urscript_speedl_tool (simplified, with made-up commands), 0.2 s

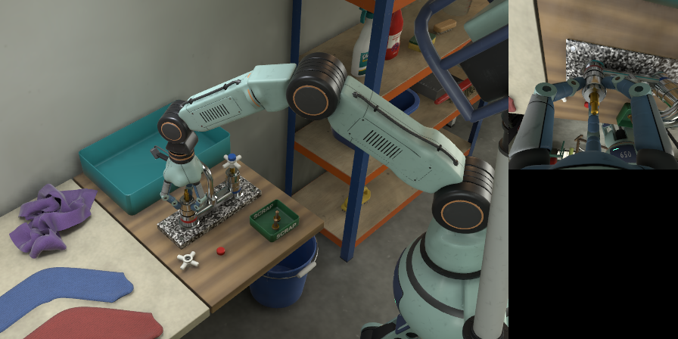R -171 1129 1107, 0 100 -1, 92 0 39, 30, tips 0 -22 147, 20 12 146, -20 12 146. Base. Camera 1226, 0 68 74, 100 0 0

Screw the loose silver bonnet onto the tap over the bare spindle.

speedl(in_tool([0.000, 0.000, 0.000, 0.01, 0.01, -0.34]), a=5)
rq_move(194)
set_thumb([0.000, -0.044, 0.010])
set_index([0.055, 0.023, 0.017])
set_middle([-0.052, 0.025, 0.017])
set_base([0.000, 0.000, 0.00])
